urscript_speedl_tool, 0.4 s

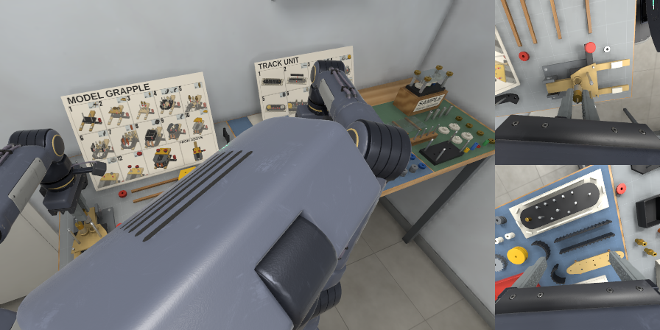R 215 588 655, 0 100 0, -99 0 -14, 110. L -389 617 397, 0 100 -1, 14 -1 -99, 14. Base. Camera 749, 3 73 68, 100 -4 0

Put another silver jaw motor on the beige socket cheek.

speedl(in_tool([0.000, 0.000, 0.000, 0.00, 0.00, 0.00]), a=5) # right
rq_move(0) # right
speedl(in_tool([-0.002, -0.001, 0.062, 0.00, 0.00, 0.00]), a=5) # left
rq_move(254) # left
set_base([0.000, 0.000, 0.000])
